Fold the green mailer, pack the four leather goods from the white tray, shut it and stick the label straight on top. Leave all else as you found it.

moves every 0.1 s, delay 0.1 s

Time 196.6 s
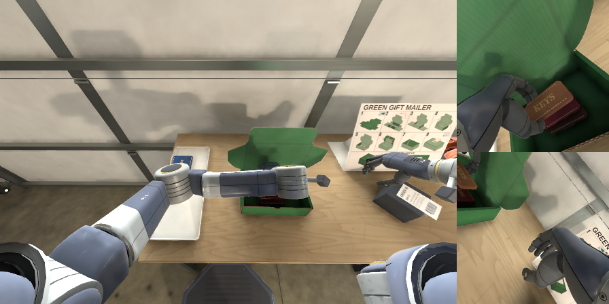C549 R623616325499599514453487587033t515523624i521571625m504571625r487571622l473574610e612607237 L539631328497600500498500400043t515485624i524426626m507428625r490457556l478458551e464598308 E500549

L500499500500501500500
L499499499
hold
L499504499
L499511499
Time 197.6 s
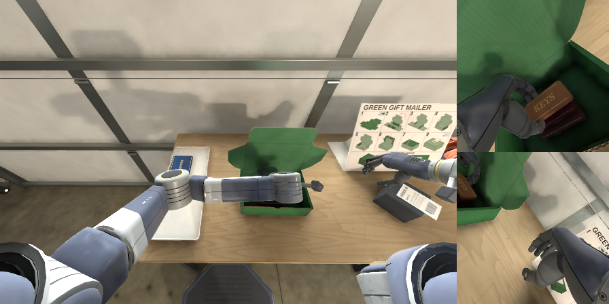C549 R624616325499599514453487587033t515523624i521571625m504571625r487571622l473574610e612607237 L540641329496600500497500400043t515485624i524426626m507428625r490457556l478458551e463602306 E500549

L499511499
L499508499
hold
Lm499506499
hold
Lt501487498m499505499
Lt501494499i500503499m500503499
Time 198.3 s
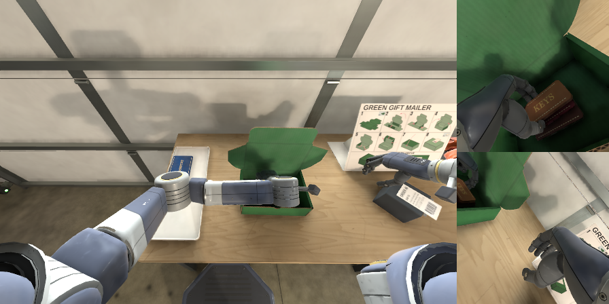C549 R624616325499599514453487587033t515523624i521571625m504571625r487571622l473574610e612607237 L540646329497600500498500400043t515485624i524426626m506427625r490457556l478458551e462603305 E500549

Lt500501500i500499500m501500500
Lt500502500i500498500m501498500
Lt500503500i500497500m500497500
Lt500503500i500496500m500496500
Lt500504500i500493500m500491500r500502502l500501502
Lt500501500m500490500r500501504l500501503
Li500497500m500494500r500502507l501502506
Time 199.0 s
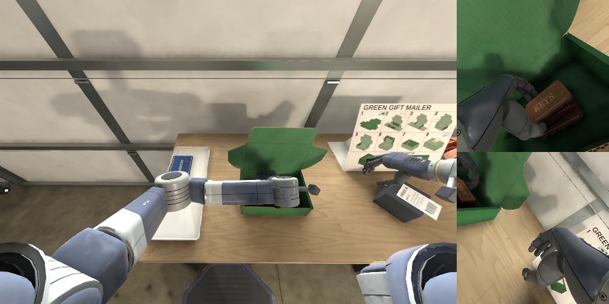C549 R624616325499599514453487587033t515523624i521571625m504571625r487571622l473574610e612607237 L540646329497600500497500400056t515490624i524419625m507420625r490458557l478459552e462603305 E500549

Lt500499500m500499500l501501503
Lt500499500r500500504
Lr500500502l500500502
Lr500500502
Lr500500502
Lr500500502l500500502
Lr500501501
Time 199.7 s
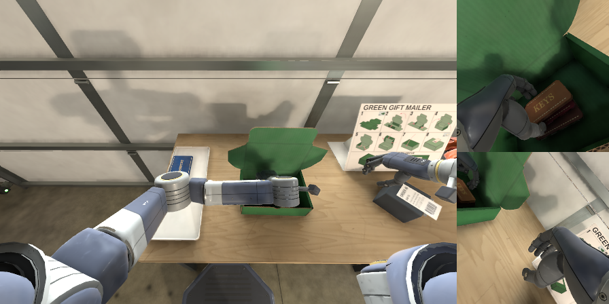C549 R624616325499599514453487587033t515523624i521571625m504571625r487571622l473574610e612607237 L540646329497600500498500400057t515489624i524418625m507417625r490459565l478460558e462603305 E500549

hold
Ll501501501
L500499499
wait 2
L499498499i500499500
L499488499t500509500i500491500m500491500
L499476499t500517500i500482500m500483500
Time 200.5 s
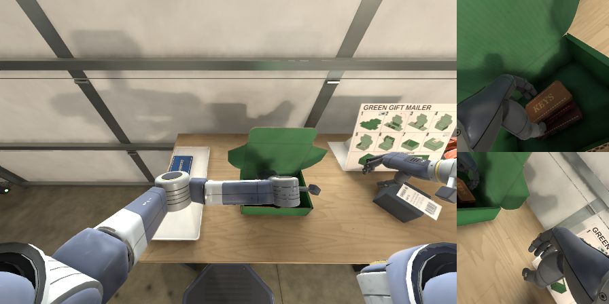C549 R624616325499599514453487587033t515523624i521571625m504571625r487571622l473574610e612607237 L540645329497600500498500400057t515489624i524418625m507417625r490460566l479461560e462603305 E500549

L497465495t500522499i499481500m500478500
L494461489e502486508
L484471477501503500500i500493499e493494505
L473486467501506500500i500497499e480506501
L465495474500511499500e465511499
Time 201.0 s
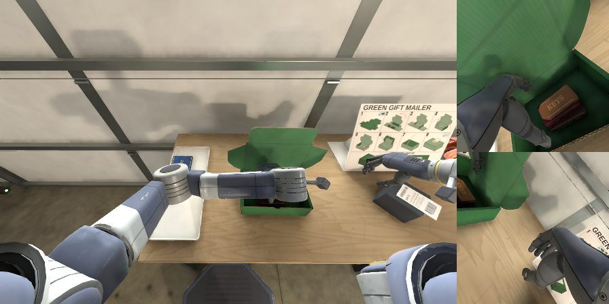C549 R623616325499599514453487587033t515523624i521571625m504571625r487571622l473574610e612607237 L537629324497600501496501400096t515512623i524396625m507394626r490460566l479461560e461599308 E500549

L461498488500515498500e451510497
L460500495501518498500e443509493
L461501497501519498500e440507488
L462500497501518499500e439504484
L462500498501518499500e439500478
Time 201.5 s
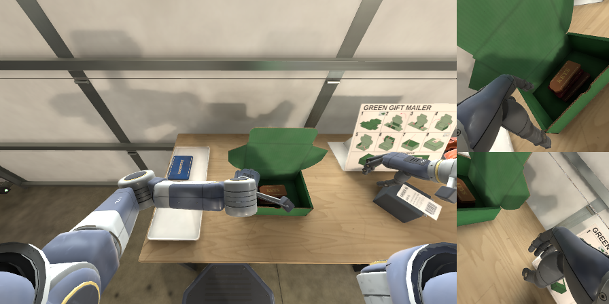C549 R624616325499599514453487587033t515523624i521571625m504571625r487571622l473574610e612607237 L517628317501600503468503405096t515513623i523398625m507394625r490460566l479461560e435604305 E500549

L462500501501518498500e438497471
L462500504501518498500e439493465
L463501506501518498500e443488461
L463502508501518498500
L464502511501519498500
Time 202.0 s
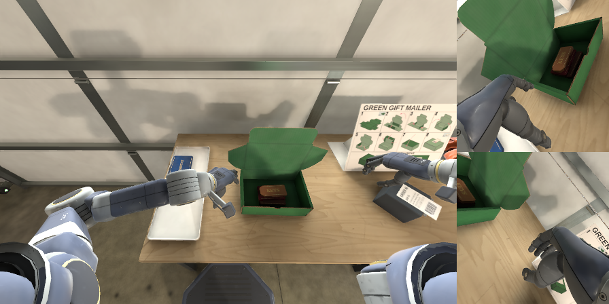C549 R624616325499599514453487587033t515523624i521571625m504571625r487571622l473574610e612607237 L497629318505600504438507422096t515513623i523398625m507394625r490460566l479461560e402601288 E500549

L464503513501519498500
L465504514501518498500
L466506515501518498500
L466508516501518498500
L467509517502519498500
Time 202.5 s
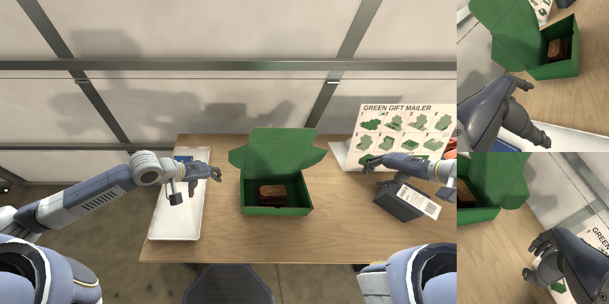C549 R624616326499599514453487587033t515523624i521571625m504571625r487571622l473574610e612607237 L478631325510599504415510448096t515513623i523398625m507394625r490460566l479461560e384588271 E500549

L469510517502519498500
L469511517501519497500
L469512517501519498500
L470511517502519498500
L473510515502517498500
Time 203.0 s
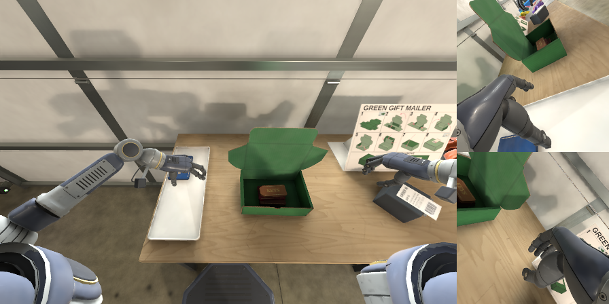C549 R624616325499599514453487587033t515523624i521571625m504571625r487571622l473574610e612607237 L461637335515599501403515480096t515513623i523398625m507394625r490460566l479461560e384591269 E500549

L478508512501513499500e506498516
L488505506501508500500
L496501502
hold
hold
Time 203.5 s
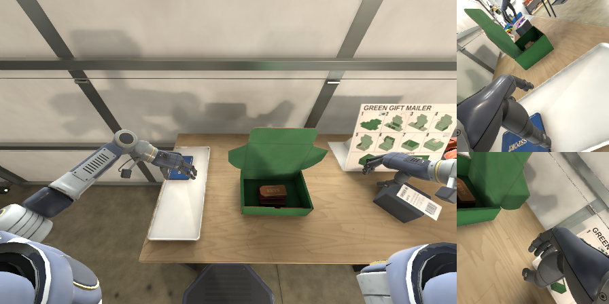C549 R624616325499599514453487587033t515523624i521571625m504571625r487571622l473574610e612607237 L451641341518598500402518501096t515513623i523398625m507394625r490460566l479461560e387592274 E500549

hold
hold
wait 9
L500509499
L501518501
L502520504
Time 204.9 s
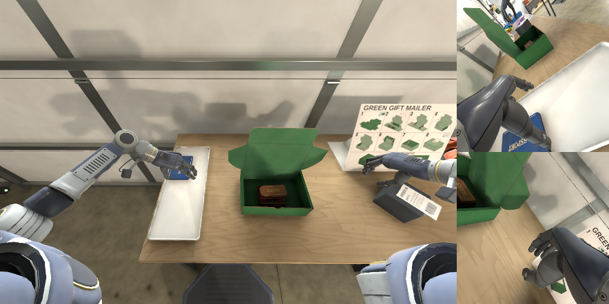C549 R624616325499599514453487587033t515523624i521571625m504571625r487571622l473574610e612607237 L451642341517599500401517501096t515513623i523398625m507394625r490460566l479461560e387592274 E500549

L502516506
L505509508
L508503510e506498514
L509500511e506496515
L510499511
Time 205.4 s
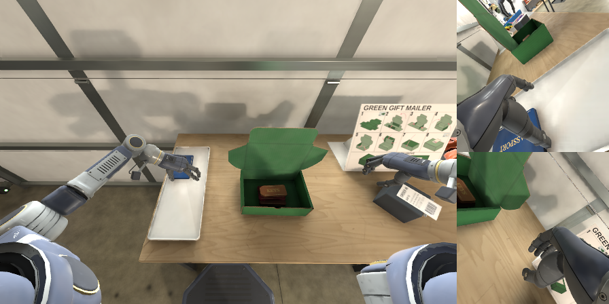C549 R624616325499599514453487587033t515523624i521571625m504571625r487571622l473574610e613607237 L454649345517598500402517501096t515513623i523398625m507394625r490460566l479461560e391595278 E500549

L511499510
L510499509
L507493506
L504488505500499500500
L497487513500498503500
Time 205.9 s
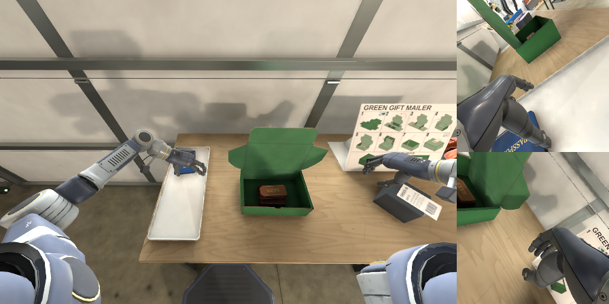C549 R624616325499599514453487587033t515523624i521571625m504571625r487571622l473574610e612607237 L459648350517599500401517501096t515513623i523398625m507394625r490460566l479461560e394594284 E500549

L490489523500496506500e505482519
L486492530499494508500e508479523
L485494534499494509500e513481524
L486495531500495508500e515485523
L489496524501495506500e512488517
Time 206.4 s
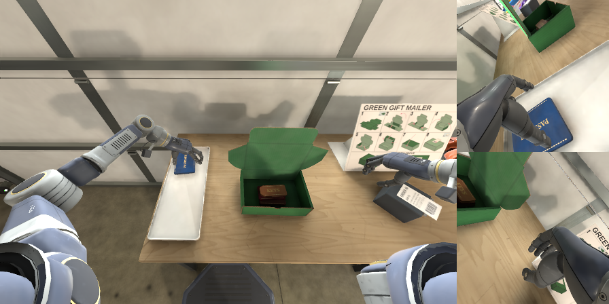C549 R624616325499599514453487587033t515523624i521571625m504571625r487571622l473574610e612607237 L454643364506600499400506492096t515513623i523398625m507394625r490460566l479461560e398585294 E500549

L493497513
hold
L499499499500500501500
hold
hold
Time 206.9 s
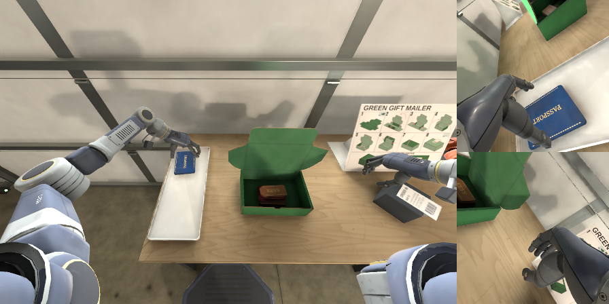C549 R624616325499599514453487587033t515523624i521571625m504571625r487571622l473574610e612607237 L451642371500600500401500488096t515513623i523398625m507394625r490460566l479461560e401582299 E500549

hold
hold
L499501499
hold
L500500498
hold
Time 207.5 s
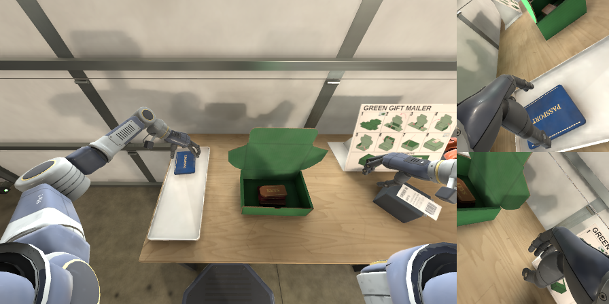C549 R624616325499599514453487587033t515523624i521571625m504571625r487571622l473574610e612607237 L451643371500600500401500488096t515513623i523398625m507394625r490460566l479461560e401582299 E500549

hold
hold
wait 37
L499504494t500499500i500497499m499501500
L498509489
L497512487m500501500
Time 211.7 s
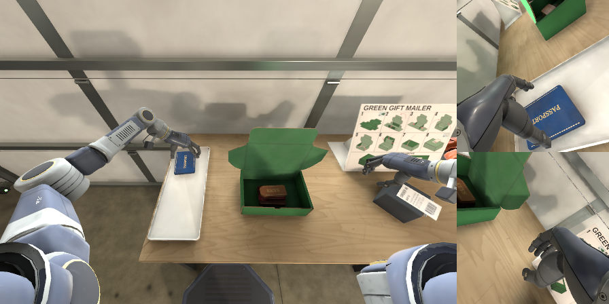C549 R624616325499599514453487587033t515523624i521571625m504571625r487571622l473574610e612607237 L451643370500600500401500488096t515512623i523398625m507394625r490460566l479461560e400583298 E500549

L497513487
L498512490500500499500
L499510495
L500509498
L500509499
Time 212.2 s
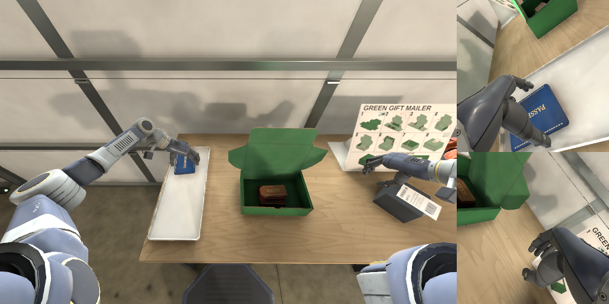C549 R624616325499599514453487587033t515523624i521571625m504571625r487571622l473574610e612607237 L450650365501600500401501488096t515512623i523396625m507395625r490460566l479461560e398587294 E500549

hold
hold
L499501499500500500500
hold
Lt500490501i500504500m500505500
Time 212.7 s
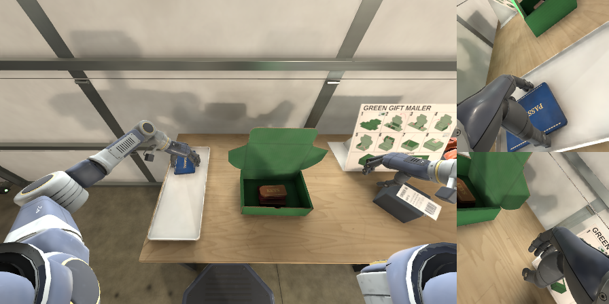C549 R624616325499599514453487587033t515523624i521571625m504571625r487571622l473574610e612607237 L450652365501600500401501488096t515512623i523396625m507395625r490460566l479461560e399589293 E500549

Li500504500
Lt500491501i501503500m500505500
L499501499t500498501i501497499m500506500
Lm500506500
Lm500506501
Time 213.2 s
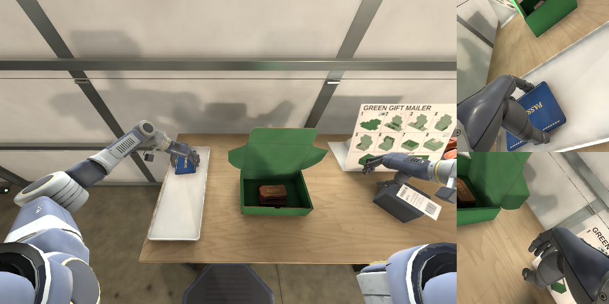C549 R624616325499599514453487587033t515523624i521571625m504571625r487571622l473574610e612607237 L450652365501600500401501488093t515507623i524399626m507399625r490460566l479461560e399589293 E500549

Lt500494501i500499500m500502501
Lt500489502i500501501m500504501r500499499l500500498
Lt500484502i500504501m500506501r500500497l500500497
Li499506502m500507501l501500497
Lm500508501r500500497l501500497
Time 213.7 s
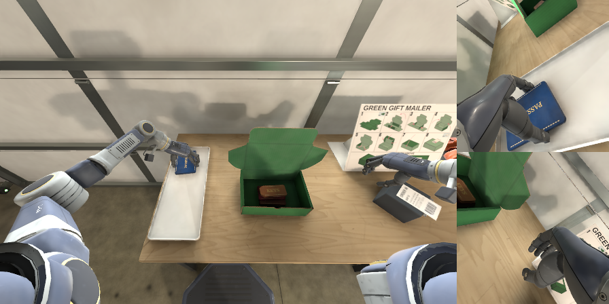C549 R624616325499599514453487587033t515523624i521571625m504571625r487571622l473574610e612607237 L450652365501600500401501488092t515505624i524398626m507399625r490460564l479461558e399589293 E500549

Lr500500497
Lr500500497l500500498
Lr500500497l500500498
hold
L499497499r500499497l500499498
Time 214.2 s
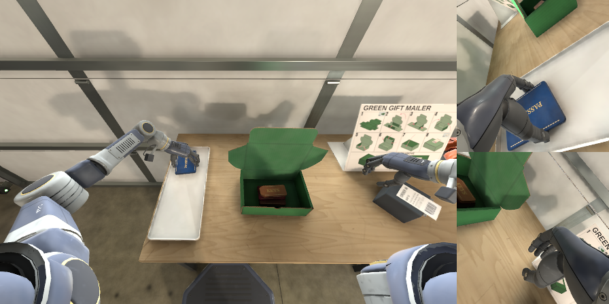C549 R624616325499599514453487587033t515523624i521571625m504571625r487571622l473574610e612607237 L450652365501600500401501488091t515505624i523398626m507399625r490460560l479461554e399589293 E500549

L499488499e497492502
L502478496500498500500e492487500
L508473488500495500500i500505501r499499499l500499499
L514474479500491500500
L520480470500486500500
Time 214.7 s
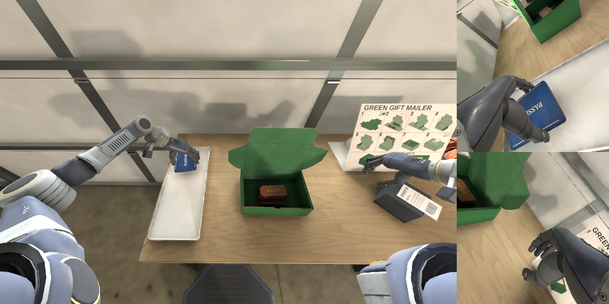C549 R624616325499599514453487587033t515523624i521571625m504571625r487571622l473574610e612607237 L452643361501600500401501483091t515505624i523398626m507399625r490459557l479459552e395584291 E500549

L525486464500483500500r500499499l500499499e480492477
L527488461500482500500e482487480
L528487461500482500500
L528487461499482499500
L529488461499482499500
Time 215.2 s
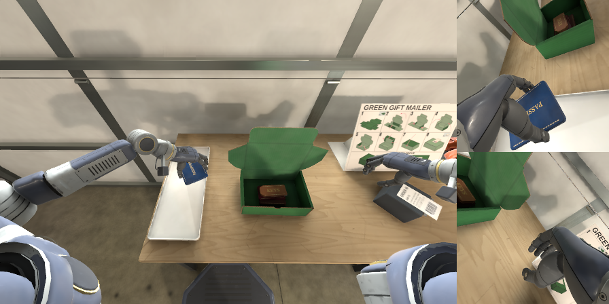C549 R624616325499599514453487587033t515523624i521571625m504571625r487571622l473574610e613607237 L466635342500600501412500452091t515504624i524399625m507399626r490458556l478458551e385578281 E500549

L529489461499482500500
L531490464499482500500
L533491469500481500500
L537492474500481499500
L540494479500481499500
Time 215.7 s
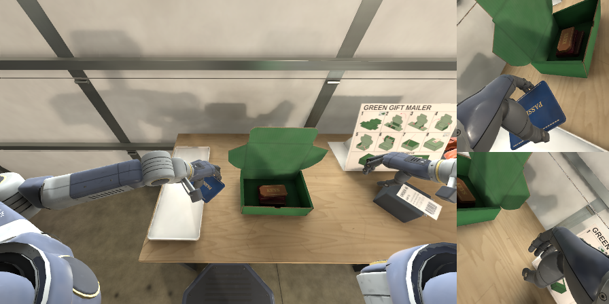C549 R624616326499599514453487587033t515523624i521571625m504571625r487571622l473574610e613607237 L484630323500600500433500426091t515504624i524399625m507399626r490458556l478458551e387577285 E500549

L543496484500481500500
L545497488500481500500
L545498491500482500500e571513538
L546499495500482500500e573507531
L546500498500482500500e574505521
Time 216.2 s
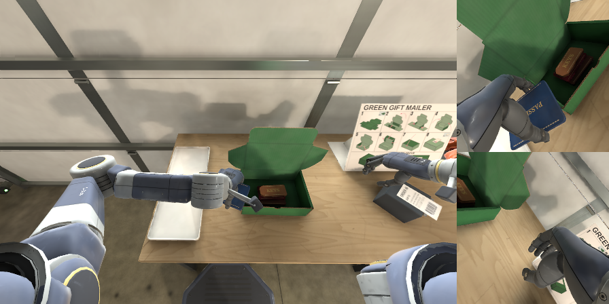C549 R624616325499599514453488587033t515523624i521571625m504571625r487571622l473574610e612607237 L508628317501600500463500407091t515504624i524399625m507399626r490458556l478458551e417589307 E500549

L546500499500482500500e572502513
L547500501500483500500i500506502m499508500r500499499
L547500505500485500500
L544502509500489500500
L540504515501494500500e540492496
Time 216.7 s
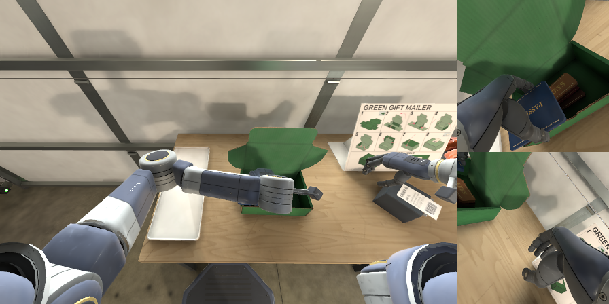C549 R624616325499599514453487587033t515523624i521571625m504571625r487571622l473574610e612607237 L534629319500600499494499400090t515504624i524399626m506400625r490457556l478458551e455590314 E500549

L535505518e530490497
L528504516
L519503512
L508501506
hold
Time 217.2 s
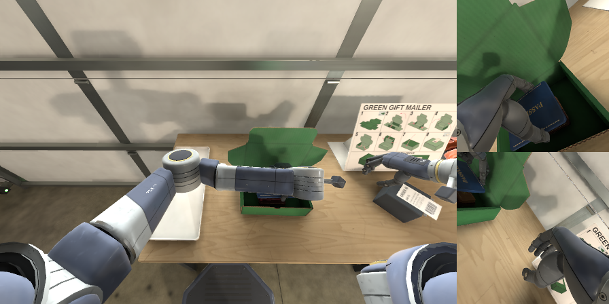C549 R623616325499599514453487587033t515523624i521571625m504571625r487571622l473574610e612607237 L549631327499600500497500400090t515505624i524399626m506400625r490457556l478458551e471587311 E500549

L499499499500500499500
hold
L499503499
L499512499
L499518500t499487501m500507500
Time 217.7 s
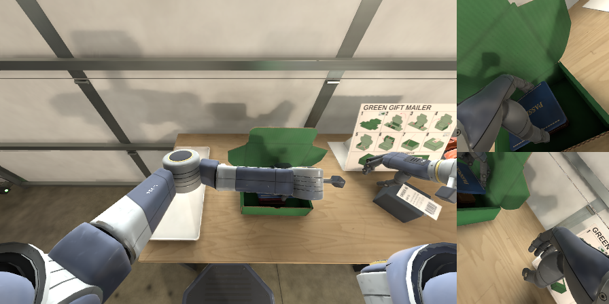C549 R624616325499599514453487587033t515523624i521571625m504571625r487571622l473574610e612607237 L550632327500600500497500400090t515505624i524399626m506400625r490457556l478458551e471587311 E500549

L499519500
L499517499
L499515499e501504498
L499511499
L499505499
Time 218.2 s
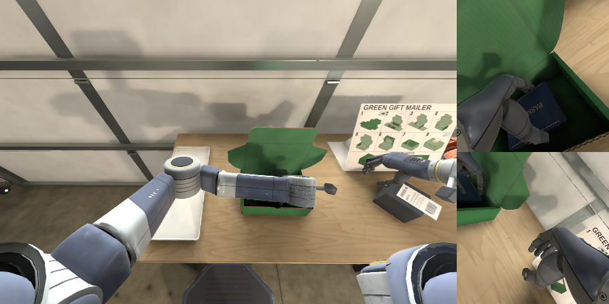C549 R624616325499599514453487587033t515523624i521571625m504571625r487571622l473574610e612607237 L550642327500600500497500400091t514505624i524399626m506400625r490457556l478458551e470591310 E500549

hold
hold
Lt500492501i500503501m500504500
Lt500499500i500501500m500501500
Lt500501500i500499500m500499500
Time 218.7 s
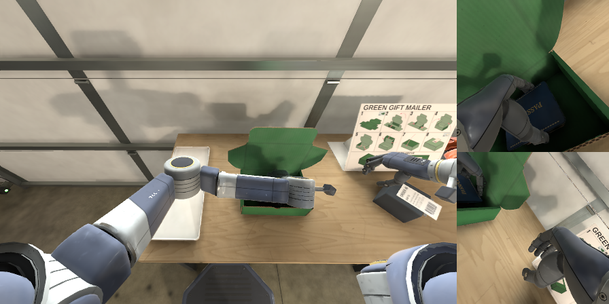C549 R624616325499599514453487587033t515523624i521571625m504571625r487571622l473574610e612607237 L550643327500600500497500400092t514506624i524399626m506400625r490457556l478458551e470592310 E500549

Lt500503500i500499500m500498500
Lt500503500m500496500
L499500499t501506499i500499499m500495500r500501501l500501501
Lt501504499i500498499r500501502
Lt501502500i500497499r500501505l501502505
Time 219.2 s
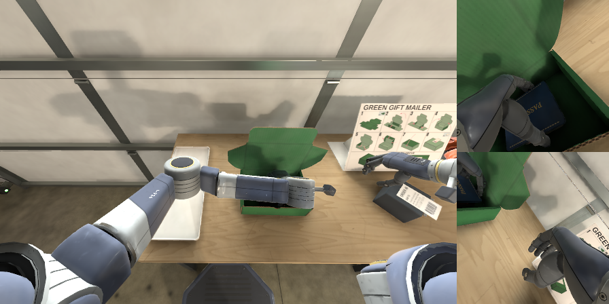C549 R624616325499599514453487587033t515523624i521571625m504571625r487571622l473574610e612607237 L550643327500600500497500400096t514512623i524398625m506395625r490458556l478459551e470592309 E500549

Lr500501504l501501503
Lr500501507l501501506
hold
Lr500501505l500501504
Lr500500502
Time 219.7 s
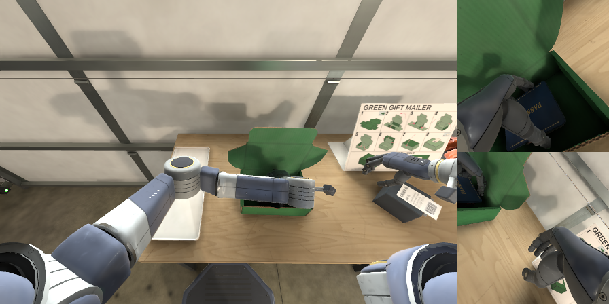C549 R624616325499599514453487587033t515523624i521571625m504571625r487571622l473574610e612607237 L550643327500600500497500400096t514512623i524395624m506394625r490460564l479461558e470592310 E500549

hold
hold
hold
hold
hold
hold
hold
hold
hold
hold
L499499500
hold
hold
L499499499
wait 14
Rt500496501i500506501m500503500r500499499
Rt500485502i501518502m501512501r501486492l501495499
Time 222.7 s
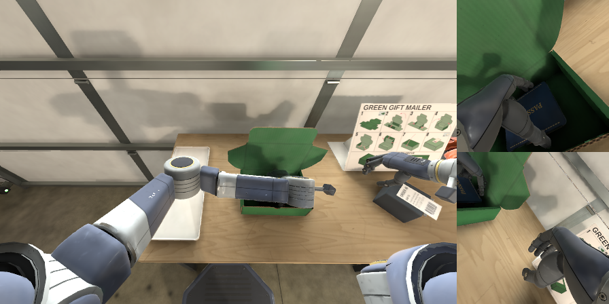C549 R624616325499599514453487587034t515523624i521571625m504571625r487571622l473574610e612607237 L550643327500600500497500400096t514512623i524395624m506394625r490460566l478461559e470592310 E500549

Rt500473501i502525501m502524502r502471473l504477488
Rt500471498i502524499m502530500r502473458l507465466
Rt500479497i501518497m502523499r502485457l505472457
Rm501513498r501497472l501490464
Rl500501485
